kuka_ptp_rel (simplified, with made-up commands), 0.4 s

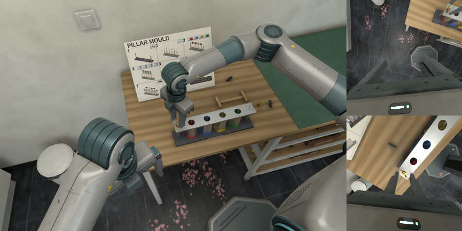R joints 97 5 -92 87 -83 89 -14, 586 85 154, 0 0 -100, -100 -8 0, 40. L joints 113 67 -76 126 -60 112 -114, 402 359 330, 0 0 -100, 0 -100 0, 128. Torso joints 698. Base. Camera 206 358 897, 46 -31 -83, -61 -79 -5

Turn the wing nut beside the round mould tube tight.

R: PTP_REL {A1 -0.14, A2 -0.01, A3 0.19, A4 -0.03, A5 -0.10, A6 0.21, A7 -4.74}
